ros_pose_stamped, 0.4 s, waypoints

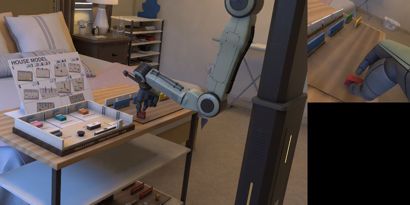R 562 -76 59, 26 1 -97, 4 -100 0, 13, tips 19 33 149, 21 79 150, 8 52 89, -13 48 80. Base. Camera -541 1330 658, 57 -77 -30, -78 -61 10
pose: {position: {x: 0.5616, y: -0.0761, z: 0.0589}, orientation: {x: -0.991, y: -0.020, z: -0.130, w: 0.003}}
gripper: {position: 0.0134}
thumb: {thumb_x: 0.0192, thumb_y: 0.0332, thumb_z: 0.1488}
index: {index_x: 0.0205, index_y: 0.0788, index_z: 0.1501}
middle: {middle_x: 0.0080, middle_y: 0.0525, middle_z: 0.0894}
ring: {ring_x: -0.0134, ring_y: 0.0484, ring_z: 0.0796}
base: {forward: 0.0000, left: 0.0000, turn_left: 0.000}

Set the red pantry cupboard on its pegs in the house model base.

pose: {position: {x: 0.5628, y: -0.0759, z: 0.0456}, orientation: {x: -0.991, y: -0.018, z: -0.131, w: 0.003}}
gripper: {position: 0.0136}
thumb: {thumb_x: 0.0193, thumb_y: 0.0329, thumb_z: 0.1488}
index: {index_x: 0.0204, index_y: 0.0793, index_z: 0.1502}
middle: {middle_x: 0.0079, middle_y: 0.0526, middle_z: 0.0890}
ring: {ring_x: -0.0133, ring_y: 0.0484, ring_z: 0.0797}
base: {forward: -0.0005, left: 0.0000, turn_left: 0.000}
